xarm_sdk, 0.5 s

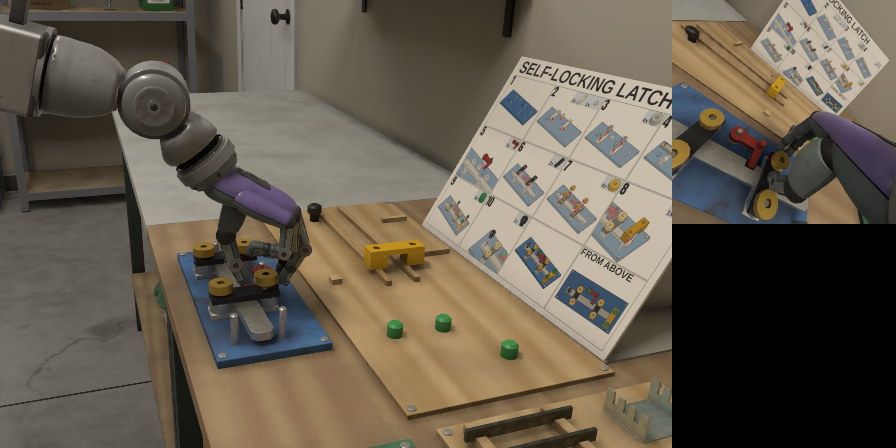R 376 547 50, 0 -2 -100, 51 86 -2, 30, tips 15 25 122, 24 70 123, 6 70 123, -9 31 78, -18 32 70. Base. Camera 919 89 376, -64 68 -35, 72 69 3
arm.set_servo_cartesian([375.8, 547.4, 49.9, -179.1, 0.5, 149.4])
arm.set_gripper_position(275)
arm.move_thumb(15.1, 24.8, 122.2)
arm.move_index(23.7, 70.2, 123.1)
arm.move_middle(6.1, 69.7, 123.2)
arm.move_ring(-9.0, 31.5, 78.4)
arm.move_little(-18.4, 32.2, 70.1)
base.move(0.0, 0.0, 0.0)

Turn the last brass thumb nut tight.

arm.set_servo_cartesian([376.6, 548.2, 49.8, -179.7, -0.3, 208.7])
arm.move_thumb(15.0, 24.9, 122.2)
arm.move_index(23.7, 69.5, 123.0)
arm.move_ring(-8.6, 30.7, 77.0)
arm.move_little(-18.1, 32.4, 70.5)
base.move(0.1, -0.1, 0.0)
